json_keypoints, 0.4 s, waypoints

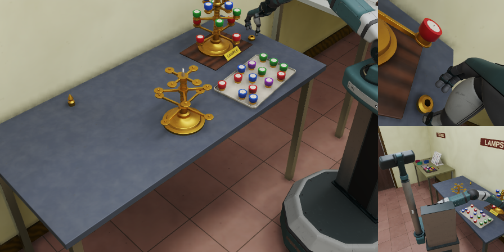R 58 -747 55, 0 0 -100, -3 -100 0, 50, tips 15 14 124, 24 79 125, 6 79 125. Base. Camera 1348 880 1240, -37 -65 -66, -87 50 0
{"arm": {"points": [57.5, -747.7, 174.5, 58.7, -712.6, 54.6, 56.9, -782.3, 54.4], "thumb": [15.2, 14.5, 124.3], "index": [23.7, 79.2, 125.2], "middle": [6.3, 79.3, 125.1]}, "base": [0.0, 0.0, 0.000]}

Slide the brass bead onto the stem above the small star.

{"arm": {"points": [56.6, -748.9, 147.3, 58.0, -713.8, 27.3, 56.1, -784.1, 27.3], "thumb": [15.4, 14.1, 124.3], "index": [23.7, 79.5, 125.2], "middle": [6.3, 79.5, 125.1]}, "base": [-0.1, 0.0, 0.000]}
